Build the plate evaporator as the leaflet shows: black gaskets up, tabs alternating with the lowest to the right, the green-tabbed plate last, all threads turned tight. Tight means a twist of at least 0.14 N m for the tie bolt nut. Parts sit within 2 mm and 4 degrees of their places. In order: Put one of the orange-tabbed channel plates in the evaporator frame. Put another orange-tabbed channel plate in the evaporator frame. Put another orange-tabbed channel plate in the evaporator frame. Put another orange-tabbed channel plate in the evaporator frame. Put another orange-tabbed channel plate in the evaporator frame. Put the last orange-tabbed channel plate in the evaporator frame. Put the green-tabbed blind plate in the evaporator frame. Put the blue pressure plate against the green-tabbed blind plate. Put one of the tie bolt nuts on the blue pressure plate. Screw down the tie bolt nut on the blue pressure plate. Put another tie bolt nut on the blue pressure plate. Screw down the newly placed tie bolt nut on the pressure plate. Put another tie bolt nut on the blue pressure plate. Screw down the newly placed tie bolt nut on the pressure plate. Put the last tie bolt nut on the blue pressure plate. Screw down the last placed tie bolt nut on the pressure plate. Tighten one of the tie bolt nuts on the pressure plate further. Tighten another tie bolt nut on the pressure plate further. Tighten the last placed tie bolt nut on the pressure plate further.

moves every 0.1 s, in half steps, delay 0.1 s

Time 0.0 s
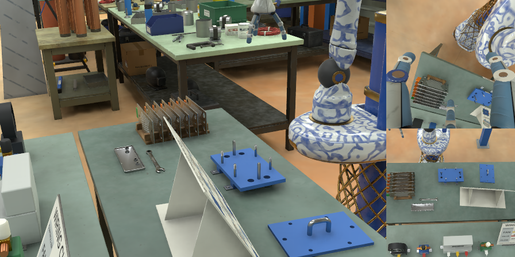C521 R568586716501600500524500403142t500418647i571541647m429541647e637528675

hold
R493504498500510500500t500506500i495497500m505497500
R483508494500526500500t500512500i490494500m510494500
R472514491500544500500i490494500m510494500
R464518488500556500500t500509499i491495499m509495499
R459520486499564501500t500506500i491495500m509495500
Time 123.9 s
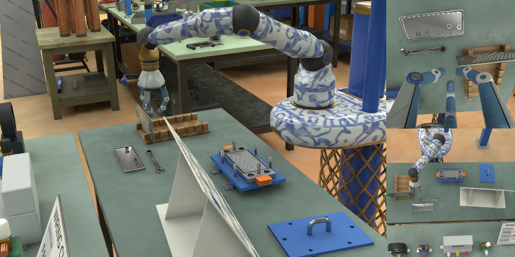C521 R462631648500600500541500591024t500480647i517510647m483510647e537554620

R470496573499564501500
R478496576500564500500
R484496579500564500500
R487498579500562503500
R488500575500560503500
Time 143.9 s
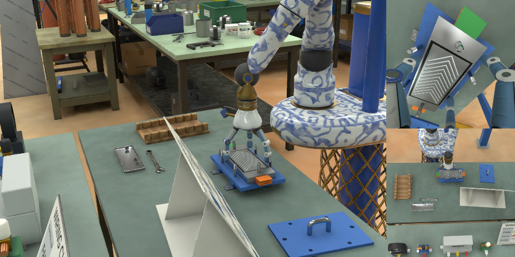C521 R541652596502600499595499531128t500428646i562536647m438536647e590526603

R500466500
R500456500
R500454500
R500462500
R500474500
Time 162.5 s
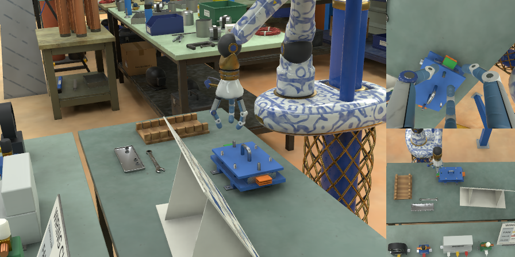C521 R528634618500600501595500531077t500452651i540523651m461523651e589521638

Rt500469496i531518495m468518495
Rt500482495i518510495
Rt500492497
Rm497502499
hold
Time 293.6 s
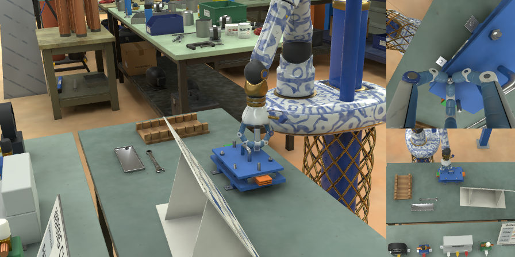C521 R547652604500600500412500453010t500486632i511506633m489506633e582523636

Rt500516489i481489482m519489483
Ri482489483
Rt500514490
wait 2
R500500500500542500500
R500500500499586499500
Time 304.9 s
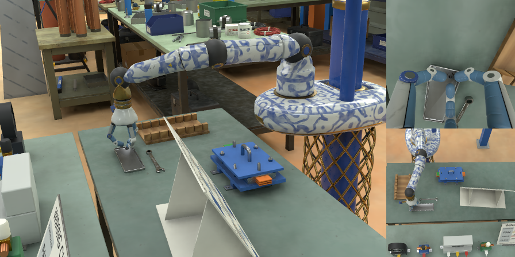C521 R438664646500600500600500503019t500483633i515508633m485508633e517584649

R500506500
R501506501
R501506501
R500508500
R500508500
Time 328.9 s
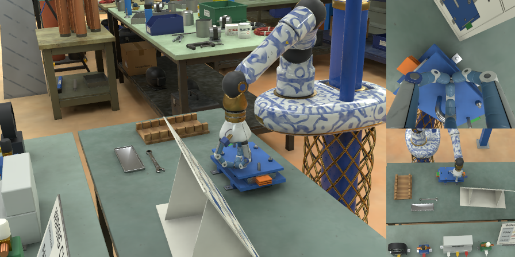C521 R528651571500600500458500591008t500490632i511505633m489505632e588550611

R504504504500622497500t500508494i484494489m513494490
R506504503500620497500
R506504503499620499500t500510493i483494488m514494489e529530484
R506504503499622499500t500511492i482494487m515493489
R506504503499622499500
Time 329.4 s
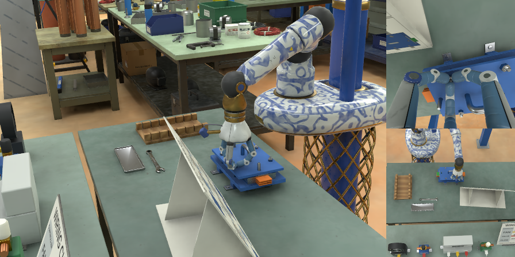C521 R528651571500600500562501578008t500489632i511505633m489505632e594556607

R507506504500620497500t500512491i481494486m516493487
R508506503500620497500
R508506503500622497500t500513490i480494485m517493486
R508506503500620497500t500514490i479493484m518492485e519530491
R508506503500620497500e519532491
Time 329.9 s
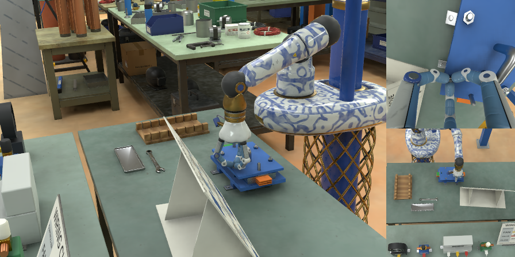C521 R527651571500600500598500481008t500488632i511505632m489504632e597563605

R508506503499620499500t500515489i479493483m519492484e516530490
R508506503499620499500i478492483m520491483
R508506500499620499500
R508506500499620496500
R508506500499614496500t500512491i484493487m517493487
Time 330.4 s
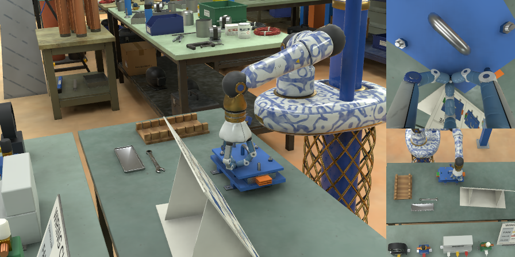C521 R528651572499600500529500404008t500489632i510505633m488505633e600568604

R507506502499574499500t500504497i494498496m507497496
Rt500499500i501500500m500499500
Rt500498500i502500500m499500500
R506506500t500497500i503501500
Rt500496500i504501500m499501500
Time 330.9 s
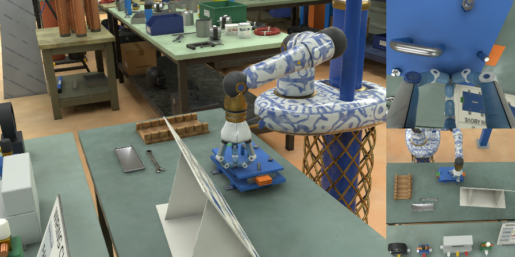C521 R528651572499600500497500400011t500488632i511506633m486506632e601569603

Rt500496500i504502500m498502501
R503504500
R503504500501494499500m499502501
R500500500500452500500e497500500
R500498500500408500500m500501500
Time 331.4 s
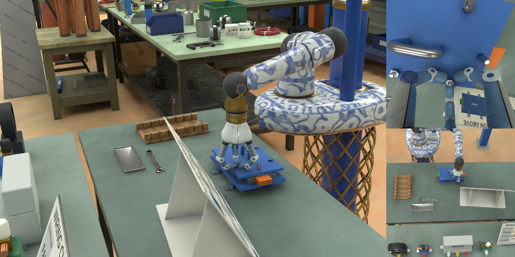C521 R528652572500600500511500401018t500484632i515507633m483508633e601570603

R500498500501386501500
R500500500501382501500
R500500500501382501500m501500500
R500498500501382501500t500500501i500501500e493482504
R499498499501382501500
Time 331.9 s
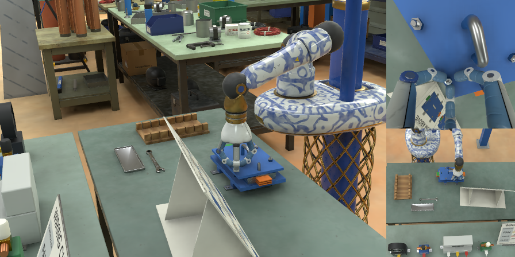C521 R529652571500600500592500462018t500483632i513509632m484508633e598564605

R500500503501382501500
R501504504499380501500i504499501
R501500501499380501500
R501500499500380503500e488480508
R500500500500380503500
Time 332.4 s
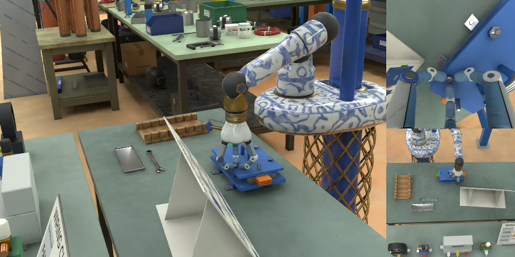C521 R528652572500600500577500564019t500483633i515508632m484508633e595558607

R499498501501382501500t500501499
R499498501501382501500
R499500501501382501500
R500498500500380503500t500499500m501500500
R500498500500380503500
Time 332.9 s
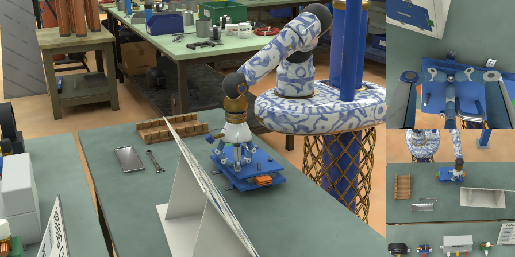C521 R529652571500600500479500598018t500484632i515509633m484505633e590551610

R498500504501380501500m501503500e478480512
R498504504501380501500m499505501
R500500500499382501500
R500498500500382500500m500501500
R499498501501380501500t500502501i497499500m503498500
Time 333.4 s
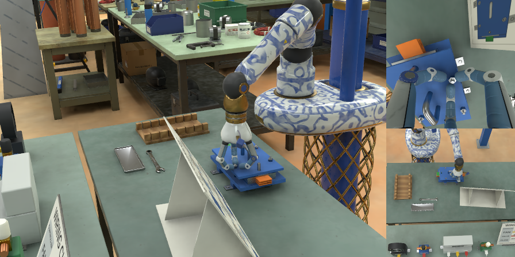C521 R529652572500600500404500527019t500483632i515509633m485509633e583546614

R499500501501380501500t500505501i495498500m505497500
R500498500501388501500t500505500
R500498500500426500500t500505500i496497500m501500500
Rt500505499i501500499
R500500500500496500500i501500499
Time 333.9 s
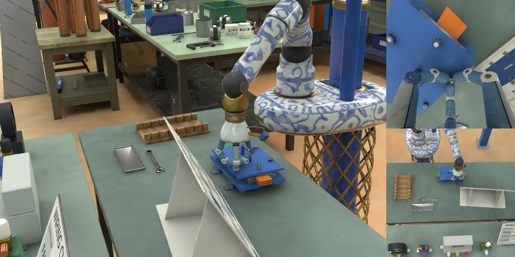C521 R528652572500600500412500452010t500489633i512507633m487507634e577542617

Rt500500499i498499499m502499499
R500500500500508500500t500504496i490494494m510494493
R500502500499548499500t500509493i484491489m516491488
R500502500499590499500i486492490m514492489e527516482
R501502501499612499500
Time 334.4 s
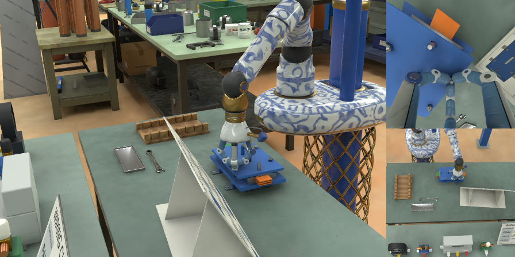C521 R528652572500600499404500473008t500490632i511506632m488506633e578543617

R501502501500616497500i486492489m514492489
R501502501500618497500t500509493i485491488m515491488
R503502503500616500500t500510493
R503502503500618500500i484491487m516491487
R504502504499616499500t500511492i483490486m516490486
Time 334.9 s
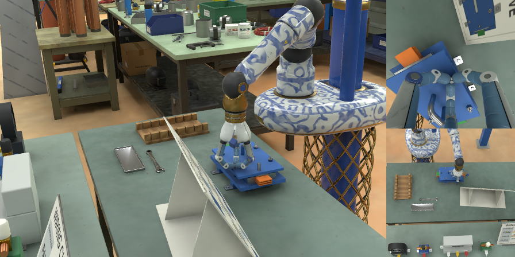C521 R528652571500600500437500577008t500490632i511506632m489506633e587549612

R504502504499616499500e527526485
R504502504500616497500t500512491i482490484m517490485
R506502506500618497500i481490484
R507504504499618499500t500514490i480490482m518490484
R507504504499616499500
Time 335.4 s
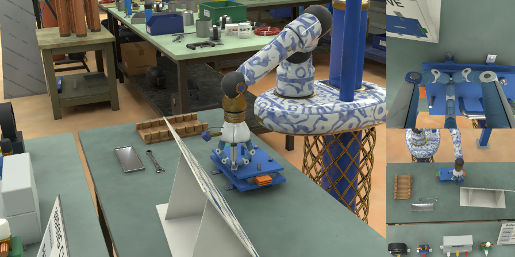C521 R528652571500600500526500596008t500490632i511505632m489506632e591554609

R507504504500616497500t500515489i479490481m519489483e523530486
R508504503500618497500
R508504503500616497500
R508504503500616497500
R508504503500616497500
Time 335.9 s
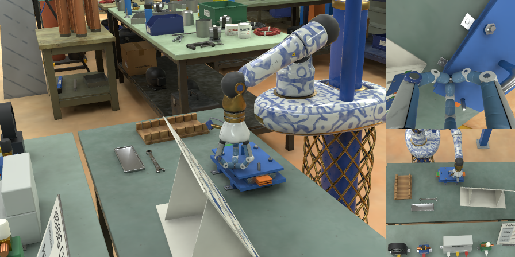C521 R527651571500600500599500515008t500489632i511505632m489505633e596561606

R510504502499618499500
R510504502499618499500e519528491
R510504502500616497500e516532490
R510504502500616497500
R510504502500616497500
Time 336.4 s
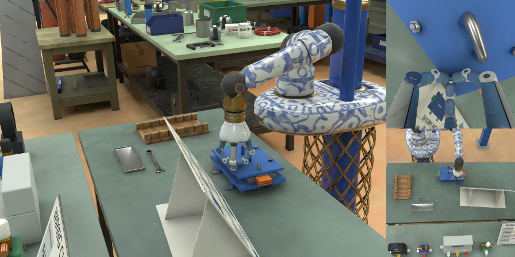C521 R527651572499600500561500421008t500489632i510505632m489505633e600568604

R508504500497618497500
R508504500497616497500
R508504500499610499500t500511492i484491486m516492487e509522495
R508504500500570497500t500504498i494496496m506497496
Rt500499500i501500500m500499500
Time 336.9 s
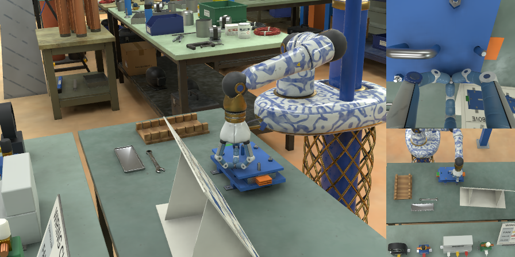C521 R528651572499600500476500403008t500490632i510506632m488506633e601571603

Rt500498500m499500500
R506504500500500500500t500496500i503501500m499500500
Rt500496500i503502500m499501500
Rt500496500i504502500m498501500
Rm498501500
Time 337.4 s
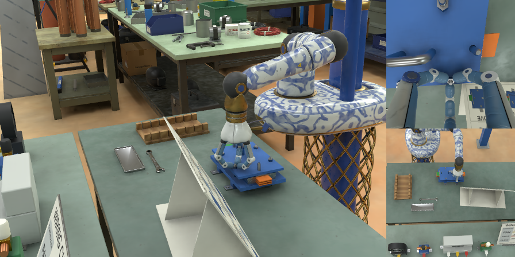C521 R528652572500600500472500404014t500486632i512507632m485507633e602572603

R501502499500492500500
R500500500500452500500m499501500
R500500500501408501500
R500500500501386501500m501501500e496484504
R500498500501380501500m501500500
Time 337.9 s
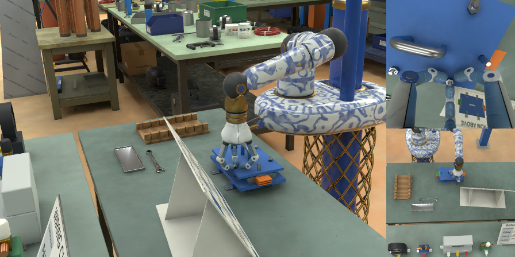C521 R529652572500600500526500404019t500484632i515508632m483509633e601569603

R499498501501382501500t500499500m502499500
R499498501501382501500t500499501m501500500
R500498500501380501500m501500500e491480505
R500500500501380501500
R500500500501380501500
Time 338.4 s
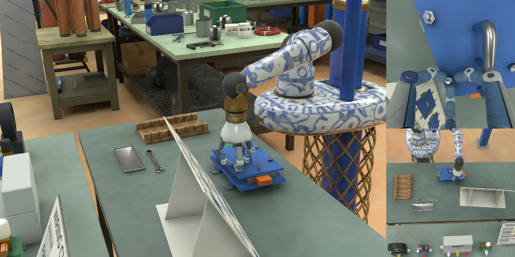C521 R529652571500600500595500467018t500483633i512510632m484508633e599565605

R500504506501378501500
R500502503499380501500i503500502e491478508
R500498500500380503500i501500501
R500498500500380503500
R500498500500380503500
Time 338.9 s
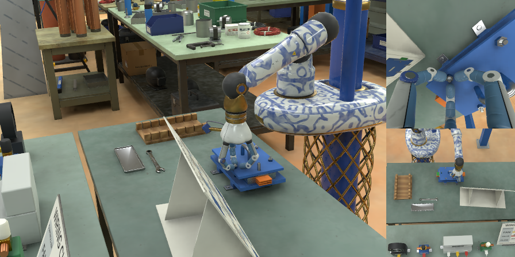C521 R528652572500600500572500569019t500483633i515508633m485508633e595559606

R500498500501380501500
R500500500501382501500e483480511
R499500501501380501500
R499498501501382501500
R498500504501380501500
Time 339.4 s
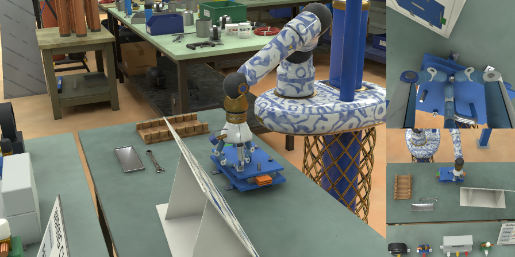C521 R529652571500600500472500596018t500483633i515509633m485504632e591552610

R498502504500380500500
R500498500499380501500
R500498500500380503500m500501500e477480514
R499500501501382501500
R500500500501390501500
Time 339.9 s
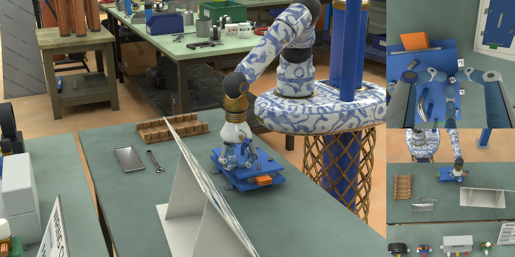C521 R529652572500600500402500519018t500483633i515508633m485509633e584546614

R497500500500430500500
R500498500500474500500
hold
R500500500500500500500
R499500501
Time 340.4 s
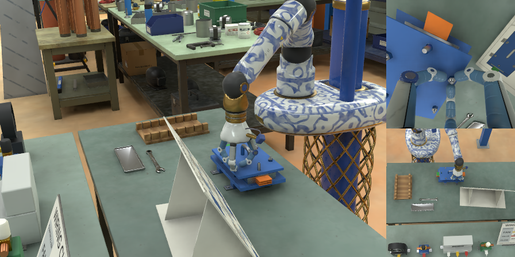C521 R529652572500600500403500477018t500483633i515508633m485509633e580544616

hold
hold
R500502500
R500504500
R500506500
hold
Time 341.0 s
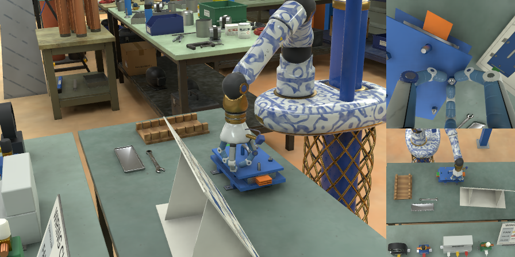C521 R528653572500600500403500477018t500483632i515508633m485509632e580544616

R500500500
Ri500501500
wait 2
Rt500499500
hold
Rt500502500i497498500m502498500
Rt500505500i496497500m504497500
Ri496497500
Rt500504500i495497500m502499500
R501500501t500504501i500500499m499501500
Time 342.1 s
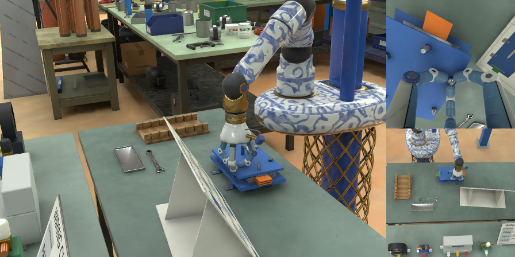C521 R528653572500600500403500477011t500487632i512507633m487507633e580544616

Rt500504500
Rt500501499i495497497m505498498
Rt500506494i486492491m513492491
Rt500511490i480488484m519488484
Rt500513489i479488481m520488482
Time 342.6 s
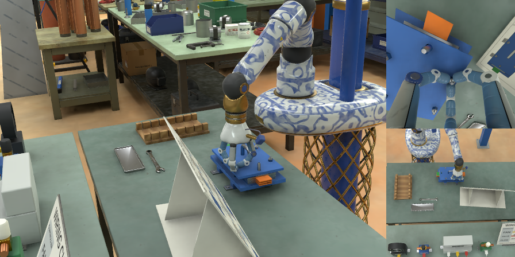C521 R528653572500600500403500477008t500490631i511506632m488507632e580544616

Rt500513490i479489482
hold
hold
R501500501500542500500
R501500501499586499500
R501500501499604499500
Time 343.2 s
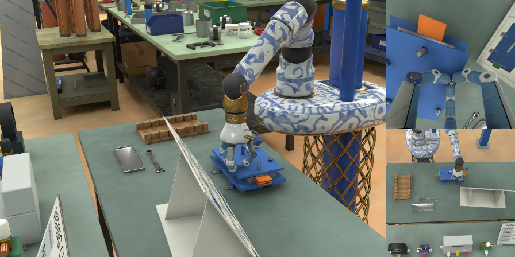C521 R528653571500600500400500506008t500490631i511506632m489506632e582545614

R501500501499606499500
R503500503499608499500
R503500503499606499500
R504500504500604497500
R504500504500606497500e527524485
